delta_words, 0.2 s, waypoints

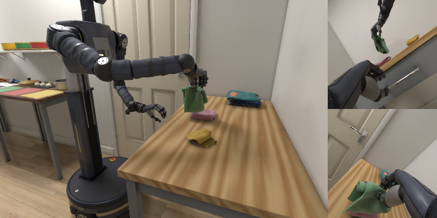R 158 194 897, 21 91 37, 45 -42 79, 9, tips 16 36 123, 21 60 125, 4 61 125, -13 55 122, -28 57 109. L -25 415 1040, 69 65 -33, -59 76 28, 26, tips 15 -26 124, 21 -67 125, 4 -68 125, -12 -68 121, -27 -70 109. Base. Camera 1172, -1 32 95, 100 2 0

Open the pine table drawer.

R right 0 tipaway 0 close 9t500505498i499495498m500497499r500501500l500500500 L right 7 down 8 near 17 tipnear 1 cw 2 tipright 3 open 1t500499500m500501500r500501500l500500500 B500500500
